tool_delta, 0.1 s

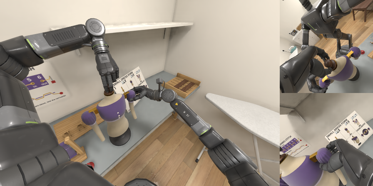R -52 370 423, -92 34 -19, -19 2 98, 49, tips 16 14 124, 21 79 126, 4 78 125, -12 73 122, -28 74 109. L -144 245 345, 0 100 0, -45 -1 89, 29, tips 15 -24 124, 24 -68 126, 7 -67 125, -10 -43 55, -22 -42 51. Base. Camera 690, 0 63 77, 100 0 0

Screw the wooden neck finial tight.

R500500501500500500485t501517498i500490499m500496499r500498500l500500500 L502501500500500449505t500503500i500497500m500497500r500500500l501501501 B500500500
